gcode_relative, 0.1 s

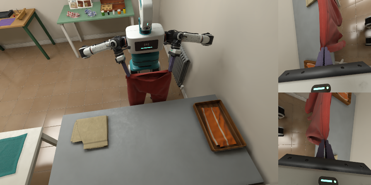R 398 -186 339, 48 26 -84, 87 -6 48, 5. L 396 155 338, 48 -25 -84, -87 -7 -48, 3. Base. Camera 1150 -156 1143, -58 3 -82, 12 99 -4

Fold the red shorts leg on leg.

T1 G91 G1 X3.4 Y-0.7 Z-18.1 A0.1 B0.6 C0.3 S4.6
T2 G91 G1 X3.7 Y0.0 Z-18.8 A0.3 B1.0 C0.3 S0.2
